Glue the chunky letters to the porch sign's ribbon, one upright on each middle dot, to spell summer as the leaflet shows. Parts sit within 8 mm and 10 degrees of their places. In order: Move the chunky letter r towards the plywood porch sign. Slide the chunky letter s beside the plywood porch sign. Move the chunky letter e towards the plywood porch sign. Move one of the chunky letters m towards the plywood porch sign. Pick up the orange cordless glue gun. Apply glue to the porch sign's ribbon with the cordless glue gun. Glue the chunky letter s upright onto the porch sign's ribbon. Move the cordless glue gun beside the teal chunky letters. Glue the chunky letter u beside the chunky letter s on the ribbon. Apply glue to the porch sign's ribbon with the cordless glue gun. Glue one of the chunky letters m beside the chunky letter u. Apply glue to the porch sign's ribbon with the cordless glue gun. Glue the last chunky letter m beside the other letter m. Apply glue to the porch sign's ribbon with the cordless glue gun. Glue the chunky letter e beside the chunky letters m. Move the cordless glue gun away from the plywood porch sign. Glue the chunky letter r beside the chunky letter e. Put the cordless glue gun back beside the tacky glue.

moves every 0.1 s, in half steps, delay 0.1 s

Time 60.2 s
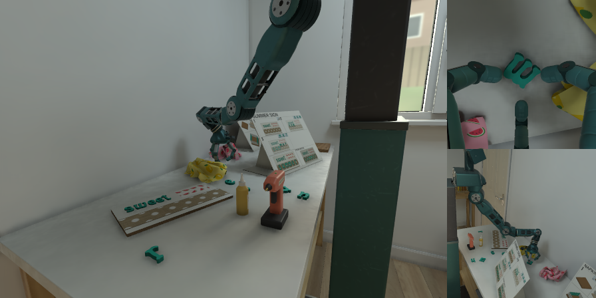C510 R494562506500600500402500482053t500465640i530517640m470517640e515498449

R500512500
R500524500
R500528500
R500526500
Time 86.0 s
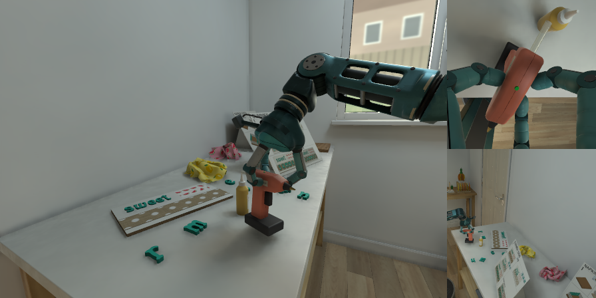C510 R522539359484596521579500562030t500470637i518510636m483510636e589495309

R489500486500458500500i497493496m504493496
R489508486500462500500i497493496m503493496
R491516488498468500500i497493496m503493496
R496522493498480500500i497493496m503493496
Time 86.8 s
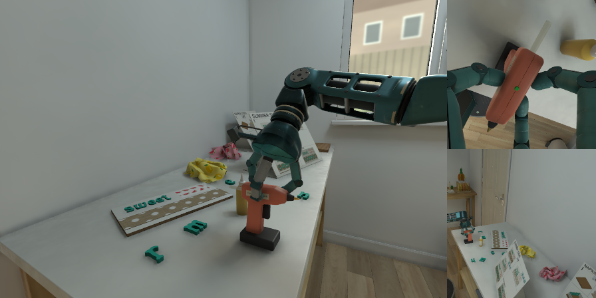C510 R518545355478597513552500585030t500470636i518510636m483510636e584494313

Ri498493496m502493497
R500502500t500508496i498495498m502495498
R500500500t500503498i499498499m501498499
Rt500500501i501500500m499500500
R500498502t500499502i501501500m499501500
R500496502t500498504i502501500m498501500
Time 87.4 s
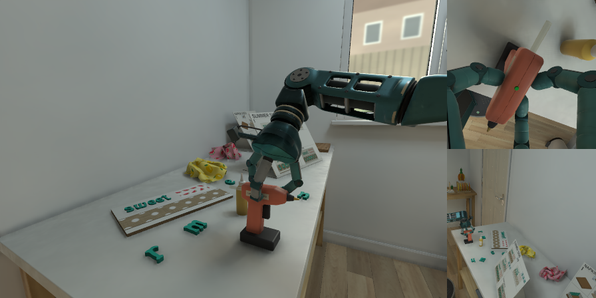C510 R518544355478597513552500585033t500468638i518511636m482511636e584494313

R500494500i503501500m497501500
R500492500t500495507i507504500m493504500
R500478500t500489512i515508510m485509510
R500460500t500484510i514508514m486508514
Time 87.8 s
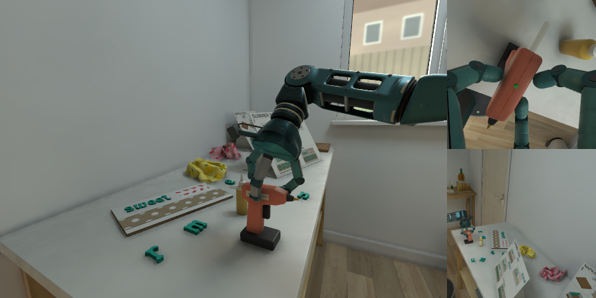C510 R518542355478597513552501585048t500462646i526515638m475515639e584494313

R500448500t500488506i510506512m489506512
R500444500t500495502i508505508m492505508
R500446500i505503504
R500450500502500500500t500503500m497502502
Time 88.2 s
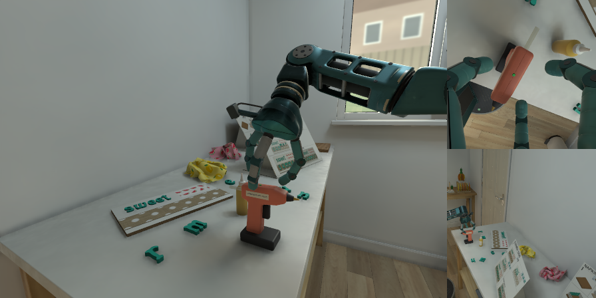C510 R518531355477596513552500585076t500451653i539523652m461523652e583494315

R495450497505504505500
R489444496509512512500
R482436492514520524500
R475430489518528533500
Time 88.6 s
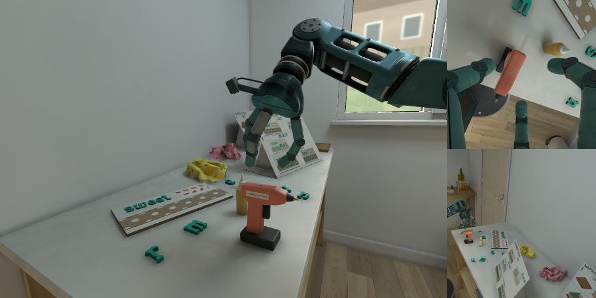C510 R516519354470593522559500581076t500454653i540523653m460523653e584494313

R471424488519532539500
R466418487515536540500
R460418485506538538500
R455422483497540533500
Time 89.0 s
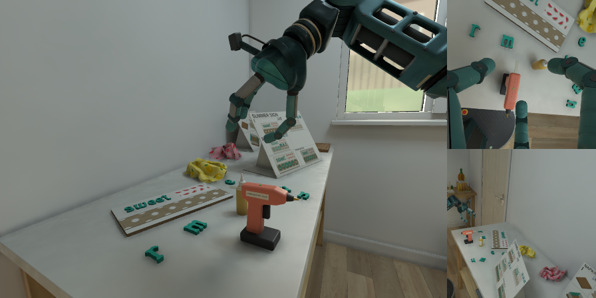C510 R508502352455580540576511564076t500454653i540523653m460523653e590495306

R459434483491540525500
R465446481489540517500
R476464485492534510500
R487480489495526505500
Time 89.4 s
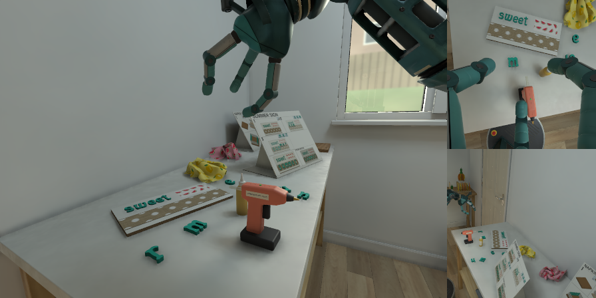C510 R501490349457577548589525539076t500454653i540523653m460523653e586495308

R495492495498516502500
R500498498
R502500500500500500500
hold
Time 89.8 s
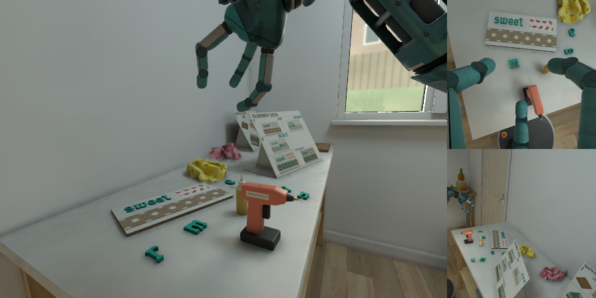C510 R501489348460577550591526533076t500454653i540523653m460523653e585495308

hold
R500508500e498508500
R500518500e498518500
R500530500e498530500
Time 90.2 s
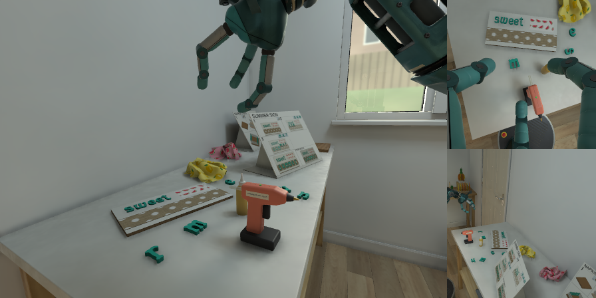C510 R501490348460577550591526533076t500454653i540523653m460523653e585495308

R500540500e500538500
R500552500e506544499
R500554500e506544499
R500550500e504544499
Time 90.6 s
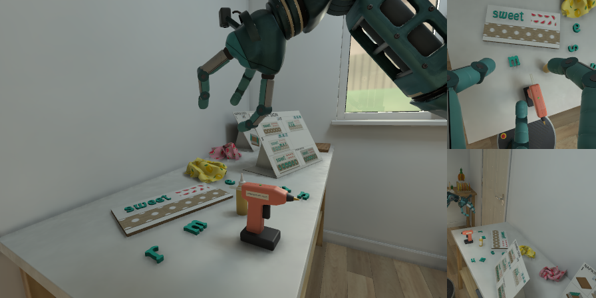C510 R501501348460577550591526533076t500454653i540523653m460523653e586505308

R500544500e500544500
R500542500e498544500
R500542500e498544500
R500544500e498544500
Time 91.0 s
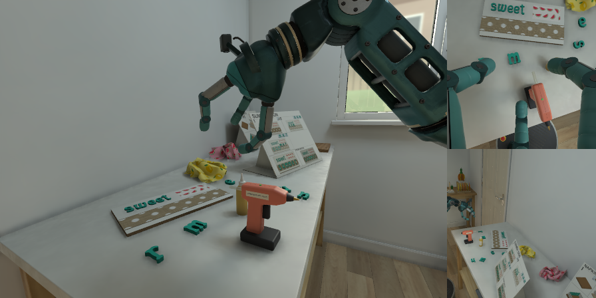C510 R501510348460577550591526533076t500454653i540523653m460523653e586515308

R500546500e500544500
R500544500e498544500
R500544500e498544500
R500542500e498544500
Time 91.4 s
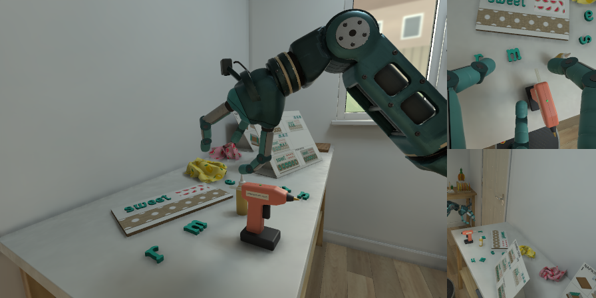C510 R501520348460577550591526533076t500454653i540523653m460523653e586524308

R500546500e500544500
R500544500e498544500
R500540500e496544501
R500532500e489542505
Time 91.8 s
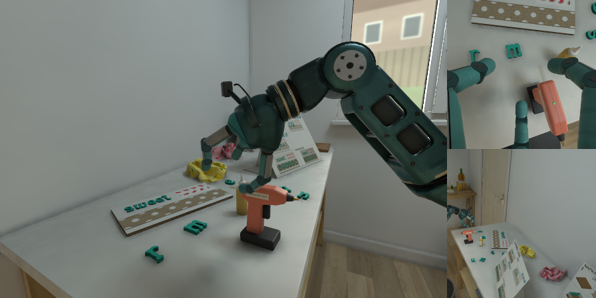C510 R501529348460577550591526533076t500454653i540523653m460523653e586533308

R500520500e489532505
R500508500
hold
hold
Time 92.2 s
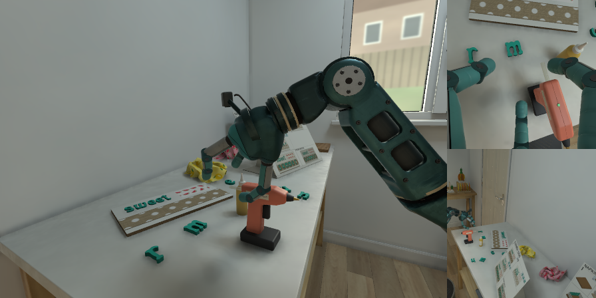C510 R501531348460577550591526533076t500454653i540523653m460523653e584538308

hold
hold
R498498502491502496500
R497496505479504490500
